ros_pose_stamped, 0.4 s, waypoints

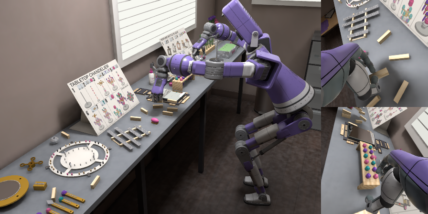R 471 -229 153, 0 0 -100, 70 71 0, 39, tips 15 10 116, 15 84 117, 6 43 74, -10 40 66. L 637 330 77, -2 -28 -96, -22 -93 28, 2, tips 18 -34 106, 19 -57 108, 7 -45 64, -10 -42 57. Base. Camera 256 1870 827, 21 -87 -45, -98 -22 -3
right_pose: {position: {x: 0.4708, y: -0.2295, z: 0.1535}, orientation: {x: 0.381, y: 0.924, z: 0.000, w: 0.001}}
right_gripper: {position: 0.0390}
right_thumb: {thumb_x: 0.0153, thumb_y: 0.0096, thumb_z: 0.1157}
right_index: {index_x: 0.0154, index_y: 0.0838, index_z: 0.1169}
right_middle: {middle_x: 0.0060, middle_y: 0.0434, middle_z: 0.0740}
right_ring: {ring_x: -0.0103, ring_y: 0.0404, ring_z: 0.0659}
left_pose: {position: {x: 0.6374, y: 0.3298, z: 0.0774}, orientation: {x: 0.983, y: -0.111, z: 0.006, w: 0.143}}
left_gripper: {position: 0.0021}
left_thumb: {thumb_x: 0.0175, thumb_y: -0.0338, thumb_z: 0.1064}
left_index: {index_x: 0.0188, index_y: -0.0572, index_z: 0.1075}
left_middle: {middle_x: 0.0066, middle_y: -0.0447, middle_z: 0.0643}
left_ring: {ring_x: -0.0100, ring_y: -0.0420, ring_z: 0.0569}
base: {forward: 0.0000, left: 0.0000, turn_left: 0.000}

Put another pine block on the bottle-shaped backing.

right_pose: {position: {x: 0.4707, y: -0.2294, z: 0.1533}, orientation: {x: 0.381, y: 0.924, z: 0.000, w: 0.001}}
right_thumb: {thumb_x: 0.0152, thumb_y: 0.0096, thumb_z: 0.1157}
right_index: {index_x: 0.0157, index_y: 0.0833, index_z: 0.1163}
right_middle: {middle_x: 0.0060, middle_y: 0.0435, middle_z: 0.0738}
right_ring: {ring_x: -0.0103, ring_y: 0.0404, ring_z: 0.0660}
left_pose: {position: {x: 0.6418, y: 0.2082, z: 0.0646}, orientation: {x: 0.978, y: -0.100, z: -0.009, w: 0.185}}
left_gripper: {position: 0.0006}
left_thumb: {thumb_x: 0.0180, thumb_y: -0.0364, thumb_z: 0.1045}
left_index: {index_x: 0.0194, index_y: -0.0538, index_z: 0.1057}
left_middle: {middle_x: 0.0066, middle_y: -0.0447, middle_z: 0.0642}
left_ring: {ring_x: -0.0100, ring_y: -0.0416, ring_z: 0.0571}
